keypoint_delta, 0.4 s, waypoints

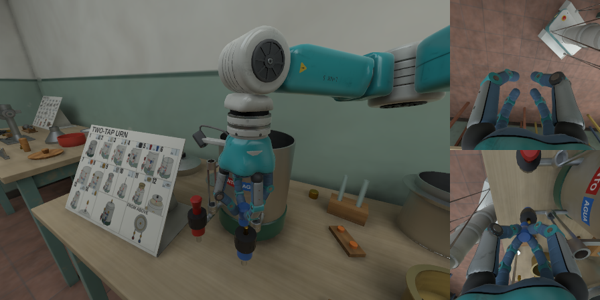R 34 190 230, 0 100 -1, 97 0 26, 16, tips 0 -16 122, 15 0 122, 0 13 122, -15 0 122. L -446 65 -34, 1 100 0, 91 -1 42, 30, tips 0 22 123, 22 0 123, 0 -22 123, -22 0 123. Base. Camera 397, 0 35 93, 100 0 0

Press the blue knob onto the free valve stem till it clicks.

R505507506515500503487500496t500527482i463500469m500463467r537500469 L500500500504500502496500498t500500500i500500500r500500500 B500500500
